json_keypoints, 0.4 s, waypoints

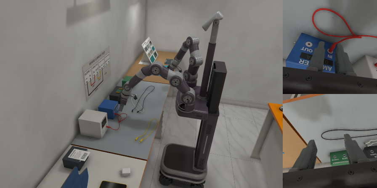R 290 -346 960, 43 0 -90, 0 100 0, 60. L 580 223 888, 29 6 -96, -22 98 0, 25. Base. Camera 71 1585 1869, 21 -84 -50, -97 -25 2
{"right": {"points": [239.2, -345.9, 1068.7, 290.1, -386.2, 960.1, 290.5, -306.2, 960.2]}, "left": {"points": [545.4, 215.5, 1002.7, 574.9, 245.3, 888.0, 584.9, 201.1, 888.1]}, "base": [0.0, 0.0, 0.000]}

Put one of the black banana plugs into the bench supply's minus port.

{"right": {"points": [240.1, -346.2, 1068.4, 291.1, -386.3, 959.8, 291.4, -306.3, 959.9]}, "left": {"points": [529.4, 161.8, 998.1, 546.3, 203.3, 884.5, 573.7, 167.2, 884.4]}, "base": [0.1, 0.0, 0.000]}
